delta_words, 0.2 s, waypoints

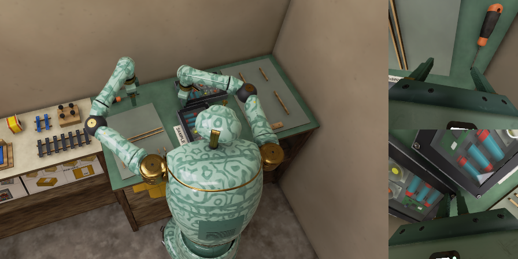R 15 1282 974, -1 100 0, -29 -1 -96, 16. L -253 1230 960, 0 100 0, -35 0 94, 90. Base. Camera 2138, 4 85 53, 100 -5 0

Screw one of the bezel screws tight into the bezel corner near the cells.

R down 1 ccw 30 L right 0 B500500500
